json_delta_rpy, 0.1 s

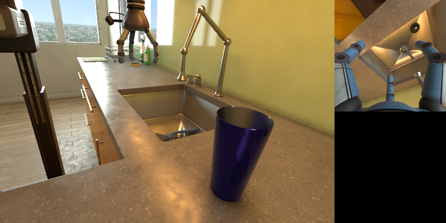R 283 568 1116, 0 0 -100, -45 89 0, 121, tips 0 -68 147, 59 34 147, -59 34 147. Camera 908 354 1197, -80 45 -40, 47 88 5

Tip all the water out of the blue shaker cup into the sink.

{"arm": {"position": {"x": 23.1, "y": 1.8, "z": 0.0}, "rotation": {"roll": 0.0, "pitch": -0.1, "yaw": 2.4}}}
